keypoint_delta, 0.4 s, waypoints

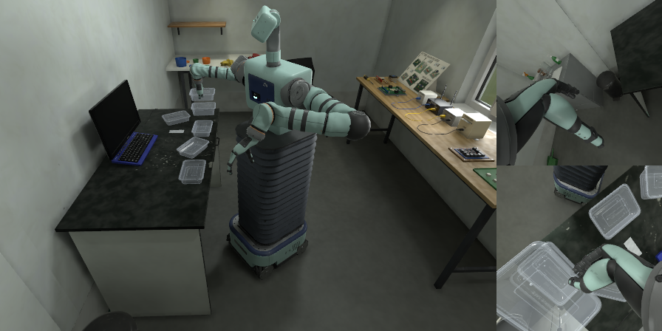R -321 720 1871, -7 68 73, 4 73 -68, 3, tips 12 30 104, 17 45 105, 3 46 105. L -25 578 823, 0 100 0, 80 0 59, 81, tips 13 10 103, 18 -89 104, 3 -90 105. Base. Camera 881, 0 57 82, 100 0 0

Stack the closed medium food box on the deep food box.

R501507499499502498499496504t501513495i499492497m501495498 L500500500t500500500i500500500m500500500 B500500500
